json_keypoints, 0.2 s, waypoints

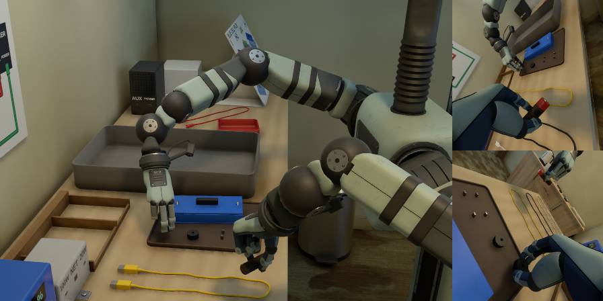R 547 25 39, 0 -1 -100, -17 99 -1, 19, tips 13 24 104, 20 55 105, 6 55 105, -9 35 47. L 381 268 111, 0 0 -100, -64 77 0, 5, tips 13 -27 104, 13 -52 105, 5 -38 53, -8 -37 47. Base. Camera 470 987 630, -5 -91 -40, -100 5 1
{"right": {"points": [546.7, 25.8, 159.1, 550.1, 6.2, 39.2, 543.5, 44.2, 39.0], "thumb": [13.1, 23.9, 104.0], "index": [19.9, 55.0, 104.8], "middle": [5.6, 55.2, 105.1], "ring": [-8.7, 35.3, 47.5]}, "left": {"points": [380.8, 267.8, 230.8, 372.6, 277.3, 110.8, 388.5, 258.1, 110.8], "thumb": [12.6, -27.3, 104.0], "index": [12.9, -51.8, 104.7], "middle": [5.4, -37.9, 52.6], "ring": [-8.4, -36.6, 46.6]}, "base": [0.0, 0.0, 0.000]}

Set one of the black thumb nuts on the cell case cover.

{"right": {"points": [546.5, 23.1, 186.4, 548.9, 11.0, 66.5, 543.9, 33.8, 66.3], "thumb": [13.1, 34.9, 101.0], "index": [18.9, 51.0, 103.8], "middle": [4.6, 50.2, 103.1], "ring": [-8.7, 35.9, 47.0]}, "left": {"points": [380.5, 267.8, 231.0, 373.9, 275.4, 111.0, 386.7, 260.0, 111.0], "thumb": [14.2, -42.4, 98.2], "index": [15.2, -37.9, 99.4], "middle": [5.4, -37.9, 52.5], "ring": [-8.4, -36.6, 46.7]}}
